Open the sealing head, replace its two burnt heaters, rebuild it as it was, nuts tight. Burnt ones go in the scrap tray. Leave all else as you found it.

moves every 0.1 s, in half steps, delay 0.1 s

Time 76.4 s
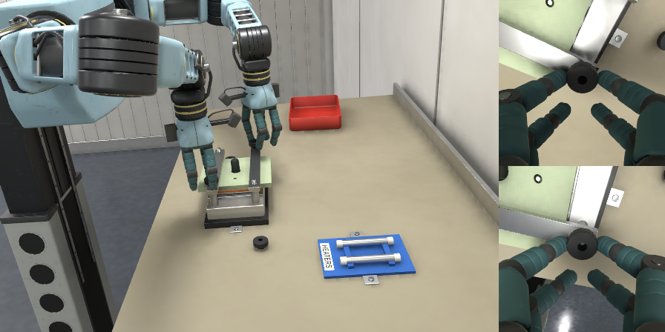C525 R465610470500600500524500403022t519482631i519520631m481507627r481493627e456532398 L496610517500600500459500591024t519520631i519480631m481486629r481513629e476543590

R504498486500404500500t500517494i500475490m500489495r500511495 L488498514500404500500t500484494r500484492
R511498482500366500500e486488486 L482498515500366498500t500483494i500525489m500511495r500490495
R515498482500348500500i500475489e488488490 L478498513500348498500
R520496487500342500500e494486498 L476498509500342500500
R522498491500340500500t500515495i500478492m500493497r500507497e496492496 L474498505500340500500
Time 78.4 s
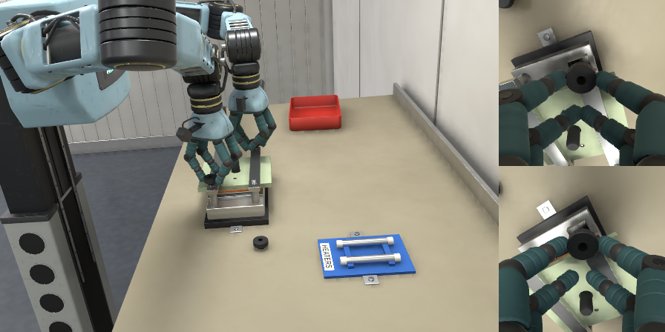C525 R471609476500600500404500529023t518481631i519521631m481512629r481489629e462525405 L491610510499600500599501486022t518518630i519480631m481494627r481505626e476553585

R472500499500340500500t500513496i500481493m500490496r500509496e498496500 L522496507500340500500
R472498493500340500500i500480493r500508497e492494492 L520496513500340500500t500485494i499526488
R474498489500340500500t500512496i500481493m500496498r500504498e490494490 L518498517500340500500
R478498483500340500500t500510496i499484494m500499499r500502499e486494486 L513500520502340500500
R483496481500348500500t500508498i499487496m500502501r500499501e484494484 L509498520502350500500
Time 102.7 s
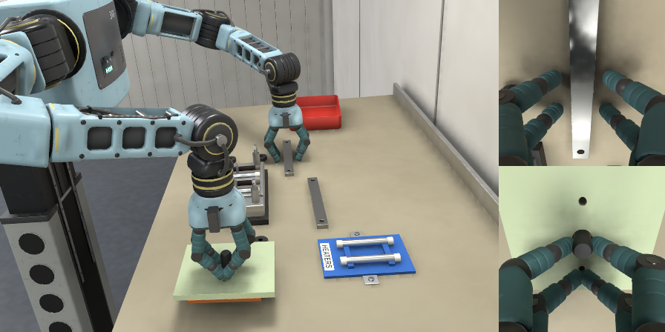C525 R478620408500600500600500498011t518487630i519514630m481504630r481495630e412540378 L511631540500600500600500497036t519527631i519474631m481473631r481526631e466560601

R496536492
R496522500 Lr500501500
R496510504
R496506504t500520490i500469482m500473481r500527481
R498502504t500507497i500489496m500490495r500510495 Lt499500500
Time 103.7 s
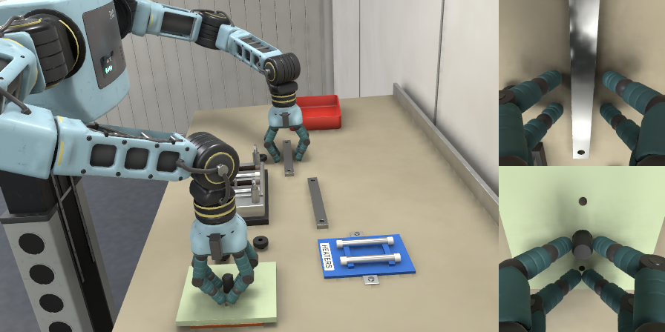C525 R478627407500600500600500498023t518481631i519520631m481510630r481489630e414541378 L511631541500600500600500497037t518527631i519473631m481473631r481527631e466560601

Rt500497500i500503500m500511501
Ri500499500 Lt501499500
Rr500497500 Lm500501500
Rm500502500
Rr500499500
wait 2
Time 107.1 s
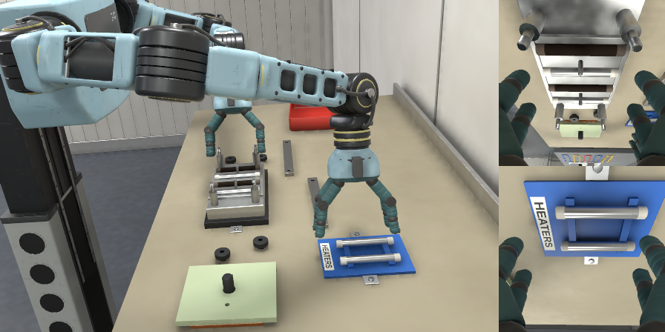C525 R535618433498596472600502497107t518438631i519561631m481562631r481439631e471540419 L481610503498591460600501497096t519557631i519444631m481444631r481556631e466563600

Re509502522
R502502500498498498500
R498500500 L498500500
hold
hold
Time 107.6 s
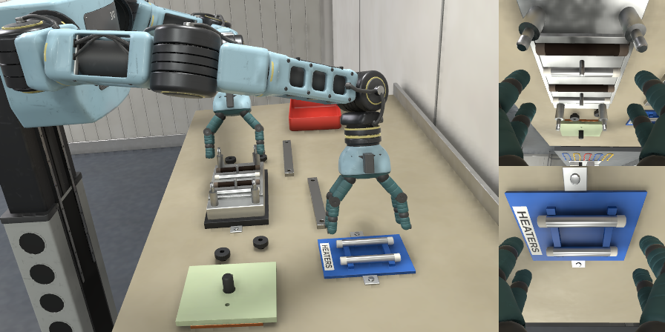C525 R538619434499596471600501498107t518438631i519561631m481562631r481439631e472540421 L481610502499591459600500497096t519557631i519444631m481444631r481556631e466563600

hold
hold
R498498498
hold
R496500498
hold
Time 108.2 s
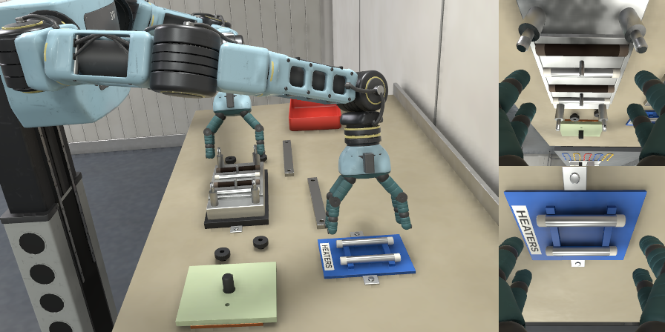C525 R538618434499596470600500498107t518438631i519561631m481562631r481439631e472540421 L481610503499591459600500497096t519557631i519444631m481444631r481556631e466563600

hold
R498498500
hold
R498500500 L498502500
R496514500 L498514500
R496528498500502500500 L496530500
R496538498 L496538500
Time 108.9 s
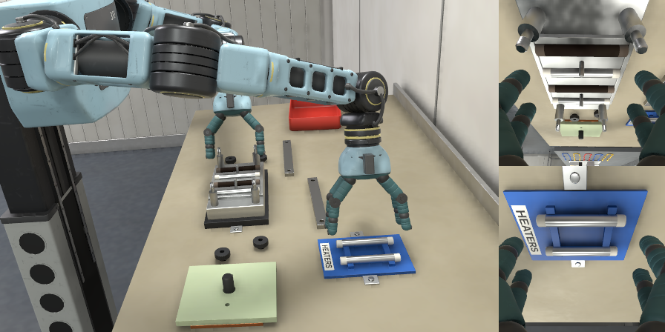C525 R538619434499596470600500498107t518438631i519561631m481562631r481439631e472541421 L481610503499591459600500497096t519557631i519444631m481444631r481556631e466563600

R498540498 L498540500
R498536500 L498538500
R498532500 L498534502
R496520500 L496522502
L498512502
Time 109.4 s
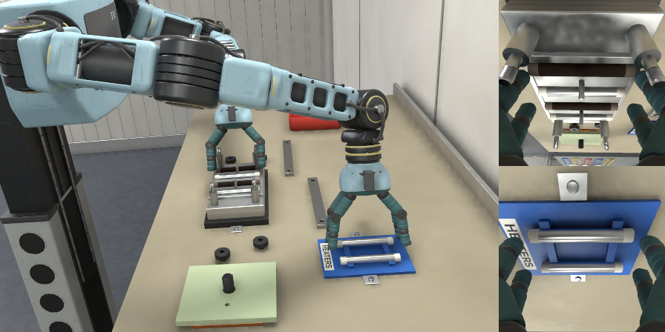C525 R538627433498596471600501497107t518438631i519561631m481562631r481439631e472545423 L481618503498591459600501497097t519557631i519443631m481444631r481556631e465566600

hold
Rt500506500i500495500m500495500r500505500 Lt500498501i500506500m500505500r500495500
R500500502t500512500i500489500m500489500r500511500 L498506500
R500500502i500489500m500489500r500511500 Li500503501m500505500r500495500
Rt500505500i500496500m500496500r500503500 Li500501501m500505500r500495500
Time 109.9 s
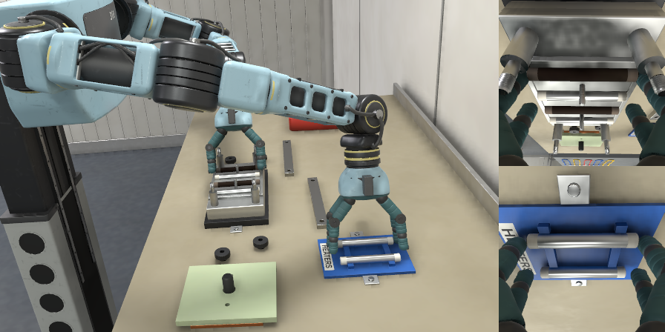C525 R538628433499596471600501497098t518443631i519558631m481558632r481443632e472546423 L480619503499591459600500497098t518558631i519444630m481447631r481553631e464566600

Rt500501501i500494502m500499501r500501501 Lt500496501i500507502m500504501r500496501
Rt500502501i500492502m500500501r500501501 Lt500493501i500511502m500506501r500494501
Rt500506501i500488502m500495501r500506501
Ri500490501 Li500512501m500504500r500495500
Rt500508501 Lt501493501m500503500
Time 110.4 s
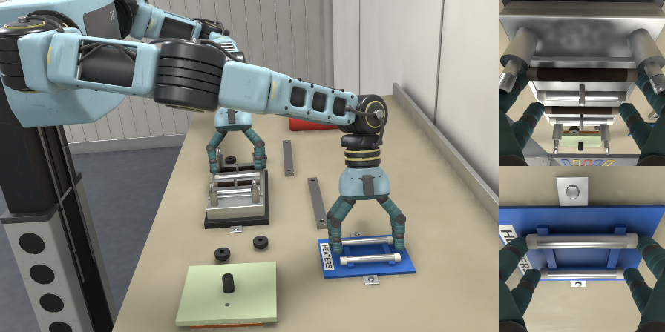C525 R538628434499596471600501497096t518444631i519556631m481552632r481449632e473546424 L481619503499591459600500498097t518557631i519444631m481453632r481547632e464566600

hold
Lt501492501i500512501m500503500r500498500
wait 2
R498496500 L498502500
R498492500 L498498500
R498486500 L498492500
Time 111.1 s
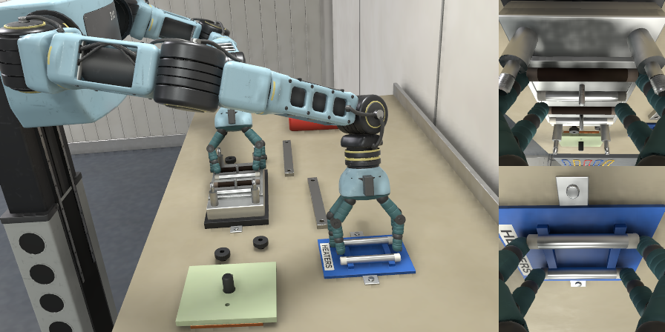C525 R538628433499596470600501497096t518445631i519557631m481548633r481453633e473546423 L481619503499591459600500497096t518557630i519445630m481457632r481543632e464567600

R496480502 L498486502
R492470508 L498472502
R483458518 L498458502
R467446537498500500500 L498442500
R448440558e497454482 L500432506500498500500
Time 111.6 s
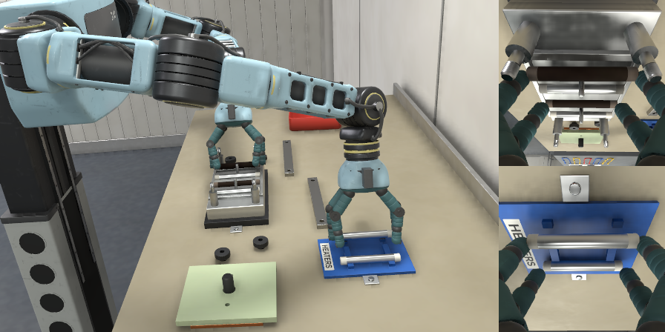C525 R537623435499596470600500497096t518445631i519557631m481548633r481453633e472542421 L481614503499591459600500497095t519556630i519445630m481458632r481543632e465564600

R432438578496500500500 L511426528500490500500
R419438594496500500500 L526428557500478500500
R413438601494500502500 L541450587500464500500
R409438607 L553476612500454500500
R409438607494502502500e507460528 L558498626500448500500
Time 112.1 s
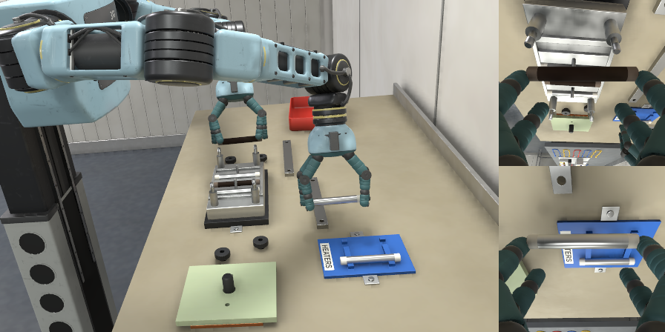C525 R523611451500595468600499498096t518445631i519557631m481548633r481453633e471533419 L486602512504591459599500511095t519556630i519445630m481458632r481543632e461558610

R409442607494502502500 L560510634500446500500e422468580
R407456609494502502500 L560514634502446500500e424466570
R405476611494500502500 L562514634502446500500
R403494613 L562516634502446500500i501512502
R400506615496500502500 L562516632502446500500
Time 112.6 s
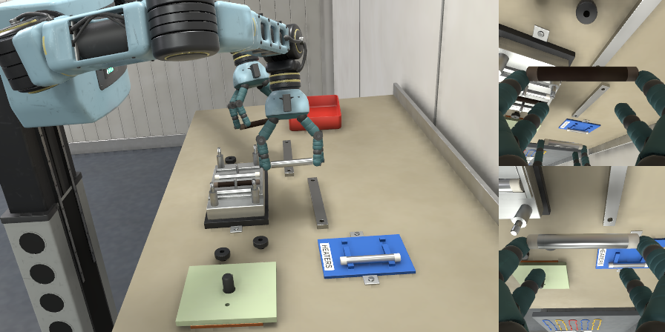C525 R507602471500593464600499497096t518445631i519557631m481548633r481453633e473528426 L497603536517591462590501543095t519556630i519445630m481458632r481543632e448553622

R400510615496502502500 L562516632502446498500
R401514613494502502500 L560516632502444498500t499493502i501512502
R407520605e509516598 L560514632502444498500i501512502
R417530594496500502500 L560514632502444500500i501512502
R440540566 L562514632502446500500i502512502
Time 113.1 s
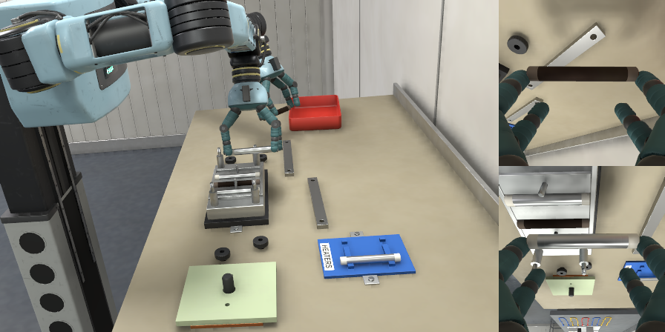C525 R487605496499592460600500497096t518445631i519557631m481548633r481453633e477531447 L512607566531591473565501576095t518556631i519445630m481458632r481543632e435548629

R463546539 L562514630500446500500i502512501
R481536517 L562514630500446498500i502512501
L562514628502446498500i502512501e506494498
L560516626502446498500i502512501e514500494
L554516618502450500500i501512502
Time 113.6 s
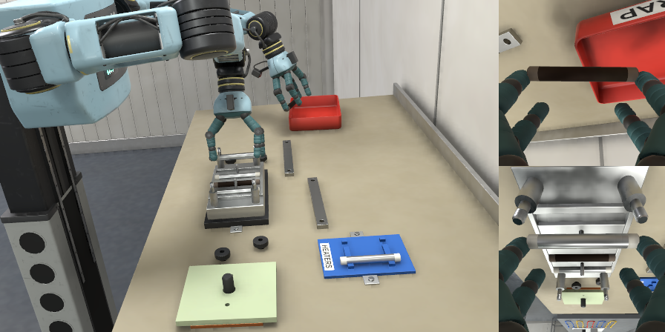C525 R481612503498591459600500497096t518445631i519557631m481548633r481453633e477535453 L525611592538591485533501594095t518557631i519445630m481458632r481543632e434547629

R496500498 L543520595502460500500t500492501i501511502
L532522569502470500500i501511502
L519518539502482498500i501512501
Li501513501
Li501513501
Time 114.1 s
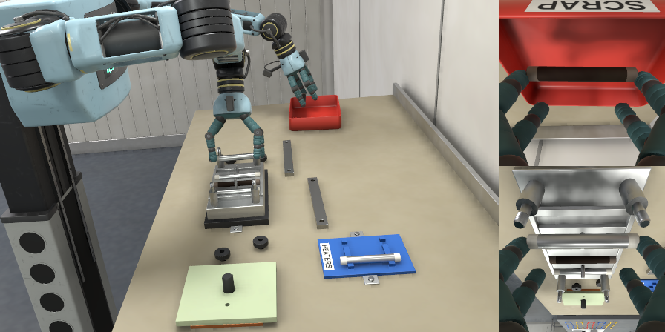C525 R480612503498591459600500497096t518445631i519557631m481548633r481453633e477535453 L532615609540591495511501599095t518556631i519444630m481458632r481543632e437549628

Li501512501
Li501512502
Li501512502
Li501512502
L498496498i501513502
R498500496t500506501i500489502 L498494496i501513501
Li501513501
Li501513501
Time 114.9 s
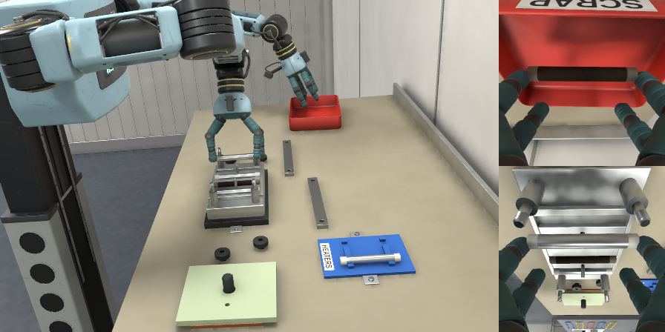C525 R480612503498591459600500497096t518445631i519557631m481548633r481453633e477535453 L533615609541591496509500600095t518556631i519445630m481458632r481543632e437549628

Li501512502
R498498498 Li501512502
Li501512502
Li501513502
R498504498 L498504498i501513501
R496514498 L498516498i501513501
R496524496 L496530498i501512501
R496528496 L496544498i501512502
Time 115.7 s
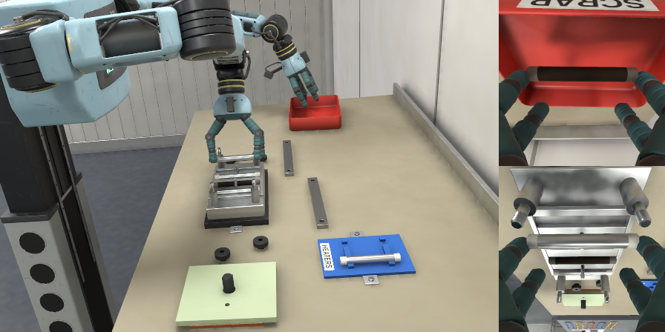C525 R480613503498591459600501497096t518445631i519557631m481548633r481453633e477536453 L533616609541591496509500600095t518556631i519445630m481458632r481543632e437549628

R496528498 L496548498i501512502
R498526498 L498546498
R498520498500502498500t500503500i500494501 L498538498
Rt500501500i500501500 L496528498
R498500498t500498500i500502500m500502500r500498500 L496518498t500497501i501506501
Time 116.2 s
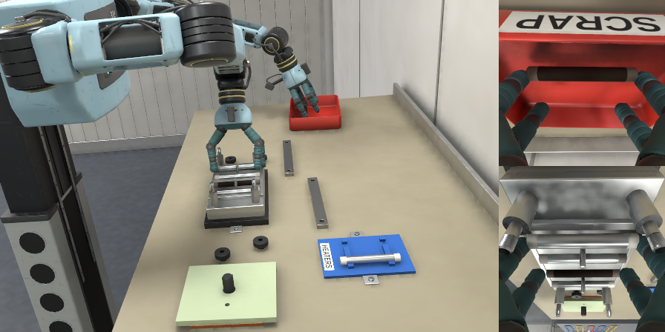C525 R480619502498591459600500497096t518445631i519557631m481548633r481453633e477538454 L533626609541591496509500600095t518556631i519444630m481458632r481543632e439552627

R496490498t500496500i500504500m500505500r500495500 Lt500499500i500500499
R498486498t500492500i500507500m500510500r500489500 Lt500502500i500498500m500498500r500502500
R498488498t500494500i500504500m500511499r500488499 L498500498t500504500i500496500m500495500r500505500
Rt500497501i500501501m500509499r500490499 Lt500510500i500491501m500483500r500517500
Rm500506499 Lt500508500i500493501m500482500r500518500
